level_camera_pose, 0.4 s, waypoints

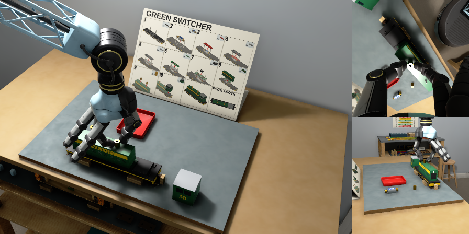R -127 728 723, 0 100 -1, -88 0 -47, 13, tips 0 -19 176, 30 124 158, 0 17 178, -30 125 157. Camera 857, 3 66 75, 100 -5 0
R468682431500600499412500453013t500500500i500500500m500500500r500500500

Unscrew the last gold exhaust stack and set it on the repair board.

R468682431501600499461500408000t500507497i500490508m500489495r500492507
